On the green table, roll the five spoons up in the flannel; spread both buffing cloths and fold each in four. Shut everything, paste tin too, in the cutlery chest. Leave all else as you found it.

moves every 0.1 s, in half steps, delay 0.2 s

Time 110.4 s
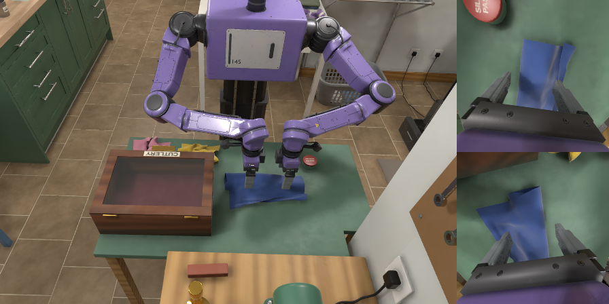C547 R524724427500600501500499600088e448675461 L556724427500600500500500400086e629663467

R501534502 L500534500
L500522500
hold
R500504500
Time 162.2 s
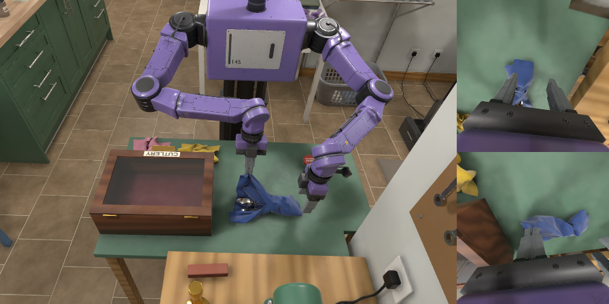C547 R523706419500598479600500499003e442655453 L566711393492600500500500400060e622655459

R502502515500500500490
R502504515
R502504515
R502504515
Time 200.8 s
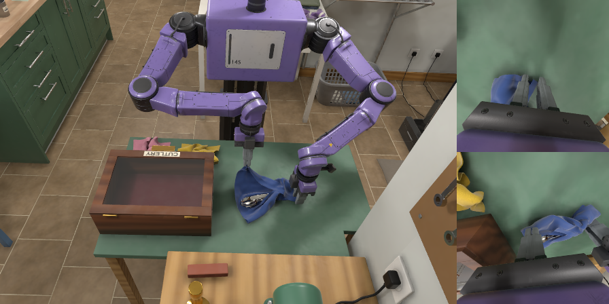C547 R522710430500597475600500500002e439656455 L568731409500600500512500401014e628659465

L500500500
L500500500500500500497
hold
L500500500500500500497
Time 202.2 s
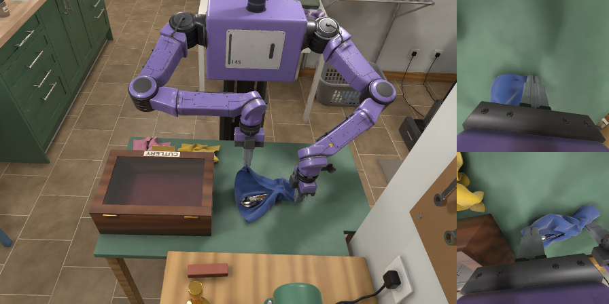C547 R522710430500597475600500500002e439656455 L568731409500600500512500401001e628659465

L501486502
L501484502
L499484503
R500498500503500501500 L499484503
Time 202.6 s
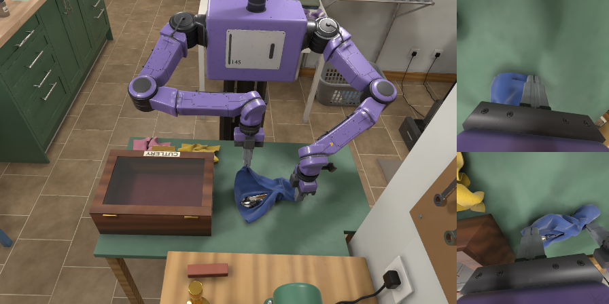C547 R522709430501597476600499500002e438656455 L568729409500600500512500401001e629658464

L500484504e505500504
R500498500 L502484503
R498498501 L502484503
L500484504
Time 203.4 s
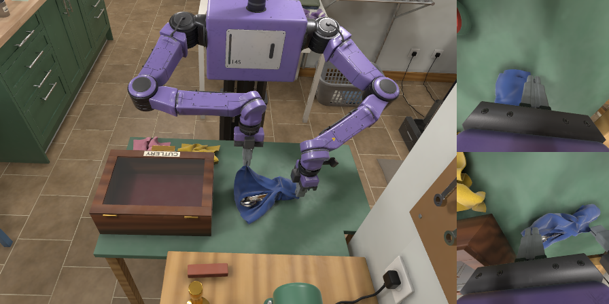C547 R522709430500597478600500500002e438656455 L568724410500600500512500401001e630657465

R498498501 L500486504
L500484504497500499500
R498496501 L500484504
R498496501502500499500 L502484506
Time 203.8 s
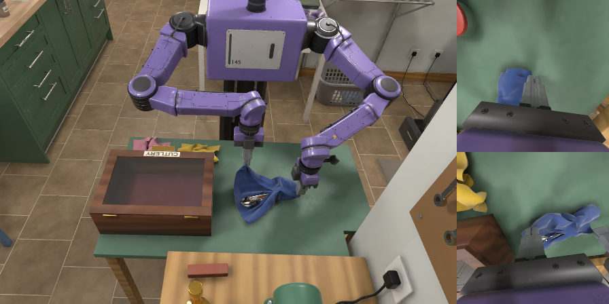C547 R521709430500598478600500500002e438655455 L568722411500600500512500401001e631656465

L502486506
L500486504
R498498501 L500486504498500501500
L500484504
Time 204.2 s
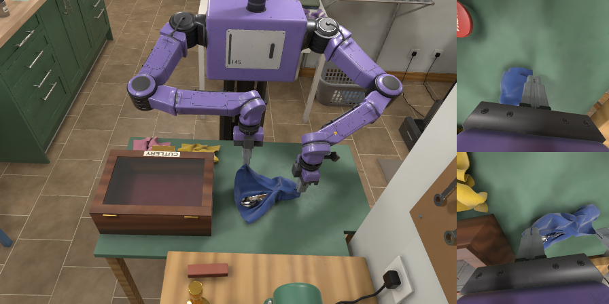C547 R521708430500598479600499500002e438655455 L568720412500600499512499401001e632654466

R498496501 L500486507497500499500
L501486509
R498496501 L503486508497502499500
L502486506
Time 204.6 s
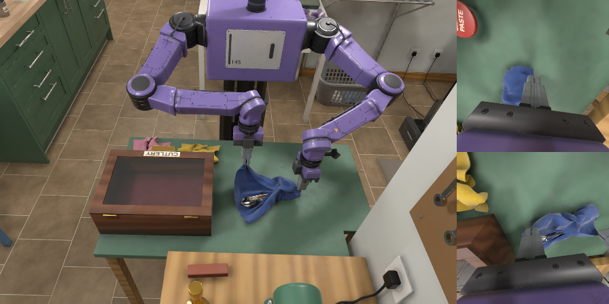C547 R521708430501598479600499500002e438655455 L568718413500600498512498401001e633653466

R498498501e501504502 L500486507e506500506
R498498504e501504502 L500486507
R498498504e501504502 L501486509497500499500
R498496504 L501486509
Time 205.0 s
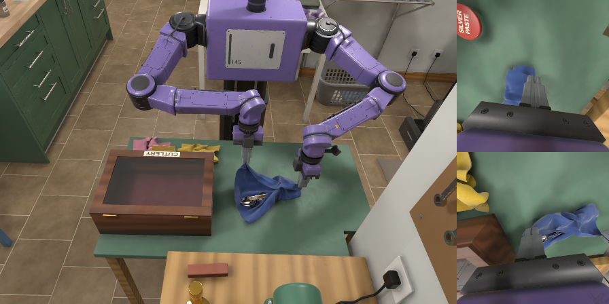C547 R521707431500598479600499500002e438655455 L569715414500600497511497401001e634653467

L501488509
R498496501 L501488509498502501500
R498498501 L501488509
R499498503 L501488509497502499500
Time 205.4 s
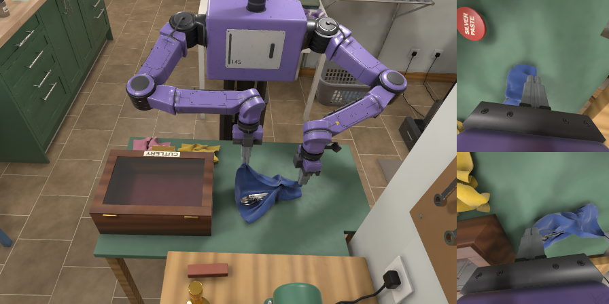C547 R520707431500598479600499500002e437655455 L569713415500600496511496401001e635652468

R498498504 L501486509
R498496504 L500488512
R498496504 L500488512
L500488512498500501500
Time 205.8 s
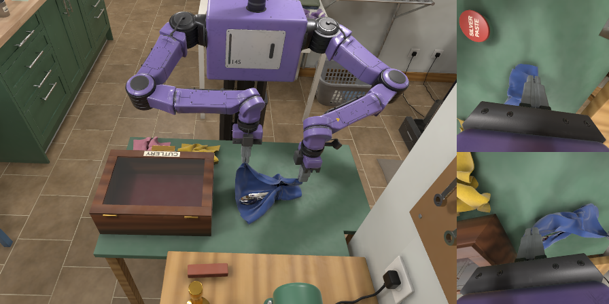C547 R520707431500598479600499500002e437655455 L569711416500600494510494401001e637651468

R499498503 L502488511
R499498503 L502488511497502499500
R498498504 L500490512497502499500
R498498504 L500490512
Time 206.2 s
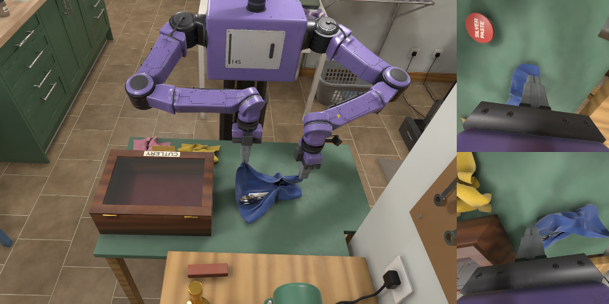C547 R520706432501598479600499500002e437654455 L569709418500600493510493401001e638650469

R498498504 L500492512497500499500
R498498504 L500490512
L501492513497502499500
R498500504 L501492513
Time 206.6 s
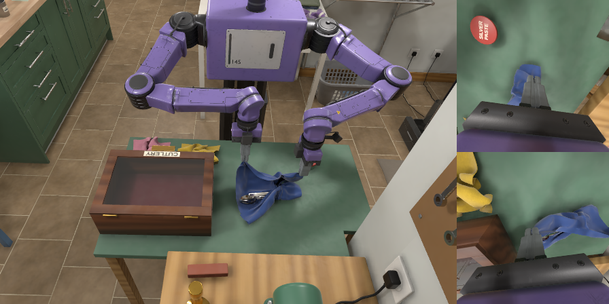C547 R520706432501598479600499500002e436654455 L569708420501600492509492401001e639649470

R499500506 L501492513498502501500
L501494513498500501500
R499500506 L501494513497500499500
L500494514497502499500e508504509
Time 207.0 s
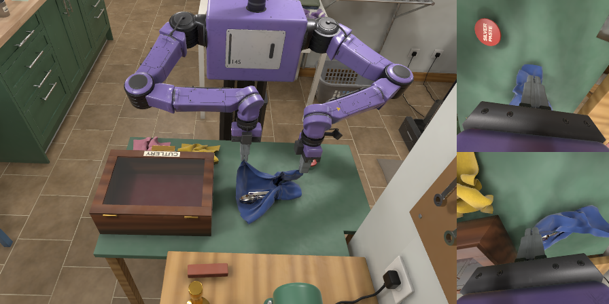C547 R519706433501598479600499500002e436654455 L569707422500600491508491401001e640648471

R498500504 L500494514497502499500
R498500504 L501494516497502499500
R499500506 L502494515497502499500
R499500506 L502496515
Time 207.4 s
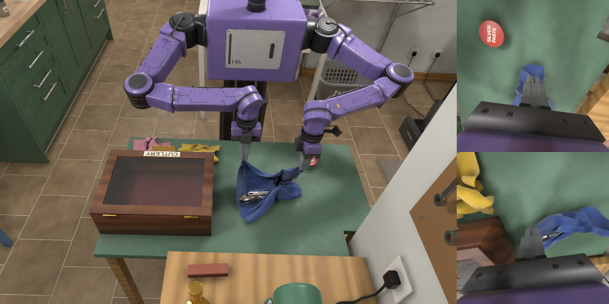C547 R519706433501598479600499500002e436654455 L569706424500599489507489401001e641648473

R499500506 L500496514497502499500
L500496514
R498500504 L500494514497502499500
R499500506 L501494516
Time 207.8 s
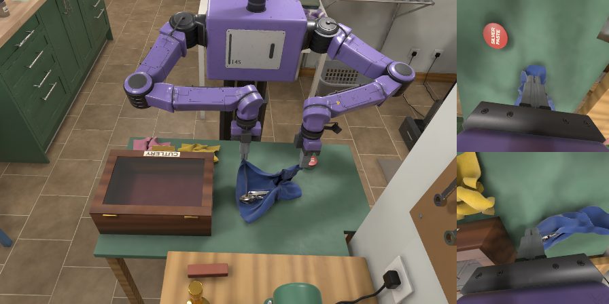C547 R519706434501598479600499500002e435654455 L570705427501599488507488401001e643648474

R499498506 L502496515498502501500
R499498506 L501496516498502501500
R499498506 L500498514
R499500506 L500496514497500499500
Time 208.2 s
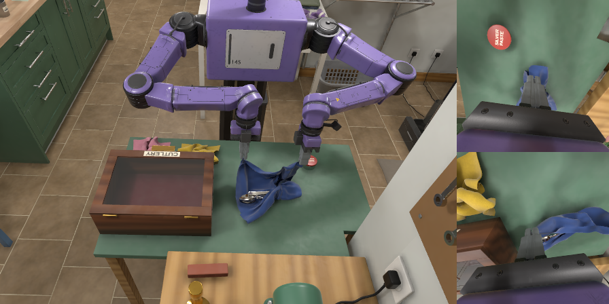C547 R519706435501598479600499500002e435653455 L570704429500599487506487401001e644647475

R499500506 L500496514497500499500
R499500506 L502496515
R499500506 L501498516497502499500
R499500506e501506502 L501498516
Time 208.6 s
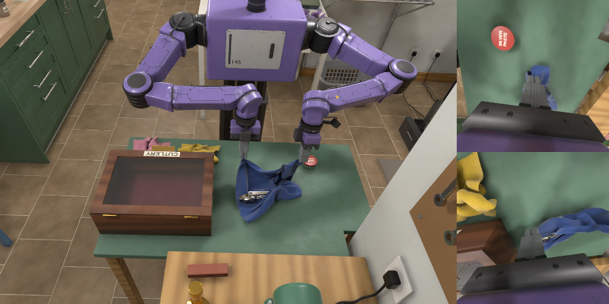C547 R519706436501598479600499500002e435653455 L570704431500599485505485401001e645647476

R499500506e501506502 L500498514497502499500
R499500506e501506502 L500498514497502499500
R499500506 L501498516
R499500506 L501498516498502501500
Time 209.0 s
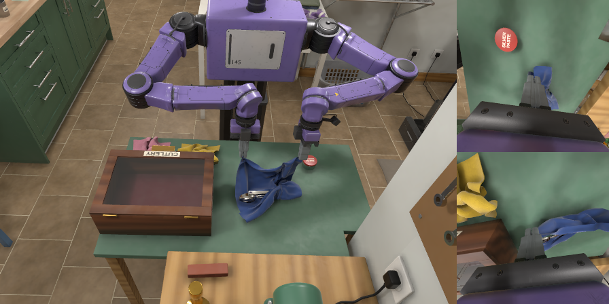C547 R518706437500598479600499500002e435654456 L570704434501599484504484401001e646647478

R500500507 L501500516
R498500508 L501500516
R498500508 L501502516
L501502516499502498500
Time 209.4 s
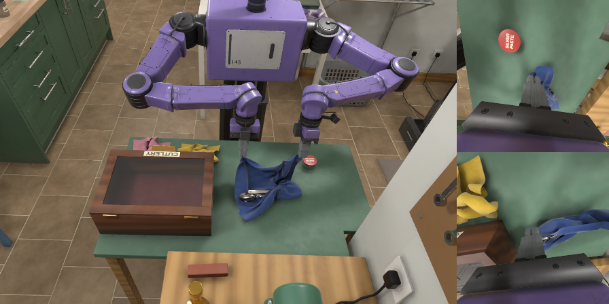C547 R518706438501598479600499500002e434654456 L570704436500599483504483401001e647646479

R499500506 L501502516
R499502506 L501502516
R500502507 L498502515
R500504507 L498502515
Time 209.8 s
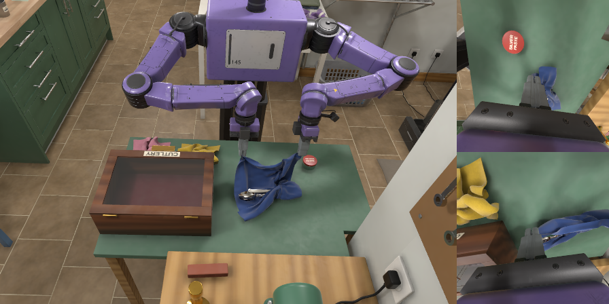C547 R518706438501598479600499500002e434654456 L570704439500598483503483402001e647646480

R500504507 L500504514e502508506
R500504507 L500504514500502500500
R498504508 L501504516
R498504508 L501506516
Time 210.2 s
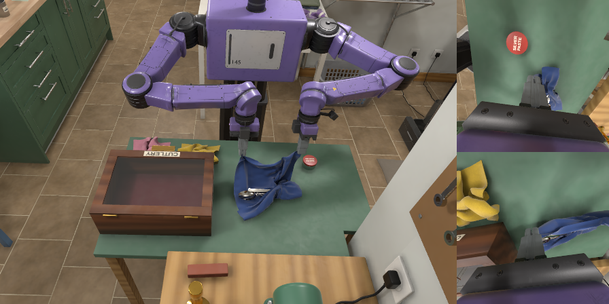C547 R518707439501598479600499500002e434654456 L570704441500599483502483402001e648647481

R498504508 L500506514
R499506506 L500508514
R499506506 L500508514
R499506506 L500508514500502500500
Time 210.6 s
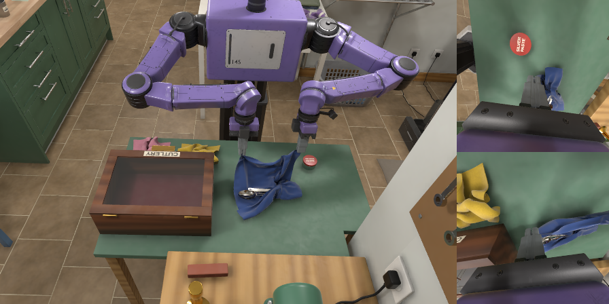C547 R518707441501598479600499500002e434654456 L570705443500598483502483402001e648647482

R500506507 L500506514
R500506507 L500506514
R500506507 L500508514
R500506507 L500508514
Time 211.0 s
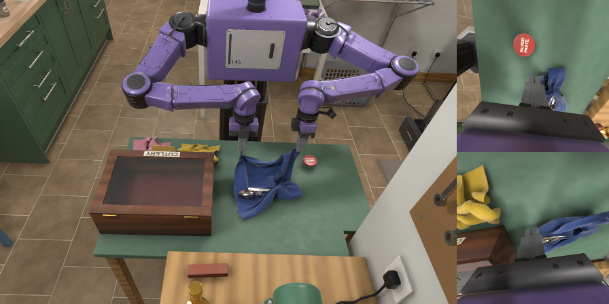C547 R518709442500598479600500500002e434655456 L570707445500598483501483402001e649648483

R500506507 L500510514
R500506507 L500508512
R500506507e498510504 L500510512500502500500
R498506508 L500508512
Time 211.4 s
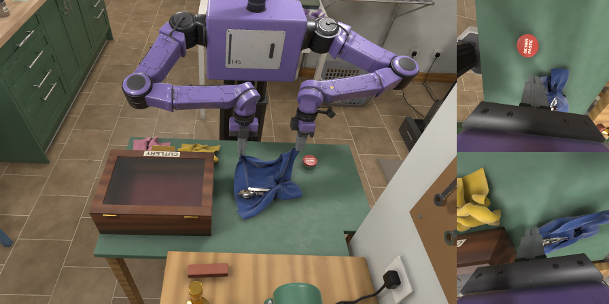C547 R518710443500598479600499500002e434655457 L570708448500598483501483402001e649648483

R500506507 L500510514
R499506506 L500508512
hold
hold
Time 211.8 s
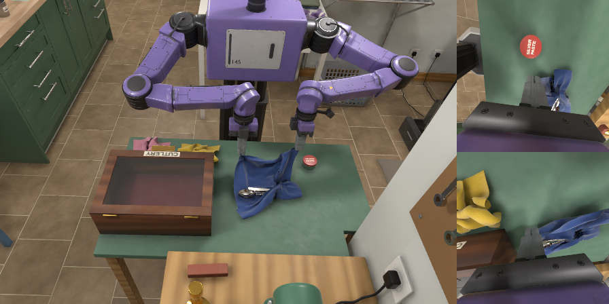C547 R518711444501598479600499500002e433657457 L570709449500598483500483402001e650648484

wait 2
R499502503 L499502503
R497504507503500501500 L502504506
R496506509 L501508509502500499500
R496508512 L502510511
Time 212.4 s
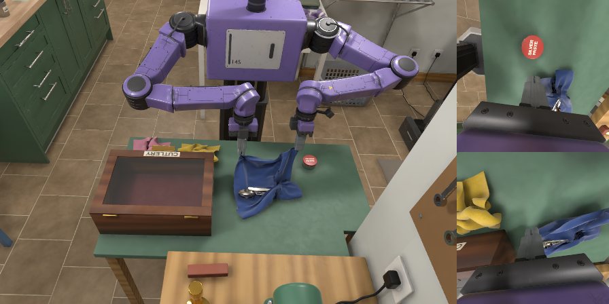C547 R517711444500598479600500500002e433657457 L570710450500599483500483401001e650649485

R494510513503500501500 L502512511504500500500
R494510513 L502512511
R494510513503500501500 L504512510504500500500
R496510512503500501500 L504512510
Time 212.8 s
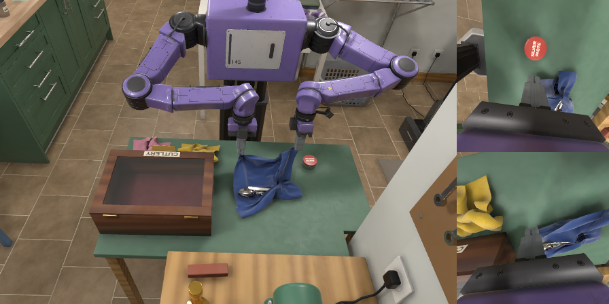C547 R517713446500598481600500500002e433657458 L570712452500599484500484401001e650649485

R496510512504500500500 L502512511504500500500
R495510510 L502512511
R495510510503500501500 L501512509504500500500
R495512510503500501500 L501514509
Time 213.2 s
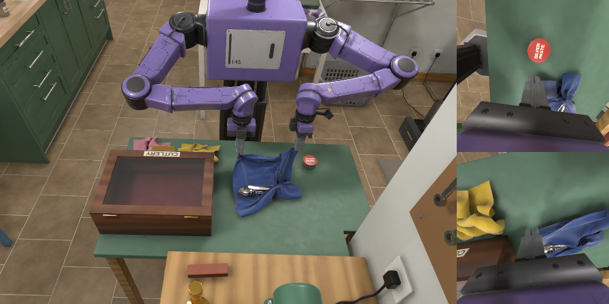C547 R516714448500598483600500500002e432658458 L571714453501599486500486401001e650649485

R496512512503500501500e497512507 L501514509503500501500
R496512512503500501500 L502514511503500501500
R495512510503500501500 L501512509503500501500e503510508
R496512509503500501500 L501512509504502500500
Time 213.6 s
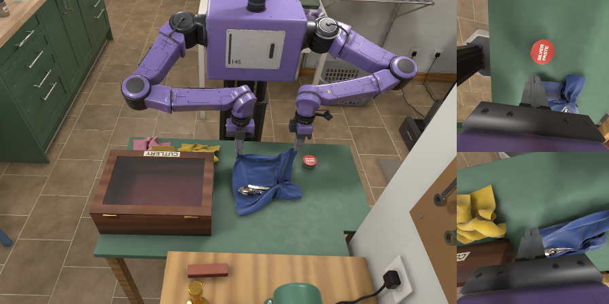C547 R515716450500599484600500500002e431659459 L571716455500599488500488401001e650650486

R496512509503500501500 L501514509504502500500
R496512509504500500500 L501514509
R496512509 L502514506504500500500
R496514509 L500514507
